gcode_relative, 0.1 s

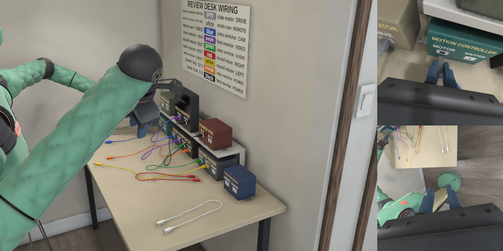R 437 -566 546, 8 52 -85, 16 -85 -50, 30. L 884 580 50, 72 1 -70, 1 -100 0, 14. Base. Camera 200 -1352 890, 40 83 -39, 90 -44 -1

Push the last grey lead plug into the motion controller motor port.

T2 G91 G1 X7.3 Y-0.2 Z-0.1 A0.0 B0.0 C0.0 S4.6
